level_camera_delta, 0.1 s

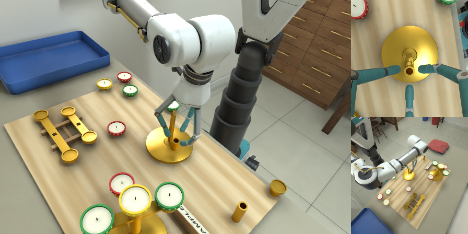R 60 487 466, -7 99 11, 100 7 0, 36, tips 0 -25 199, 21 12 199, -21 12 200. Base. Camera 572, 7 67 74, 99 -11 0

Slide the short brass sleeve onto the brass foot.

R500507500500500500501t500500500i500500500m500500500 B500500500
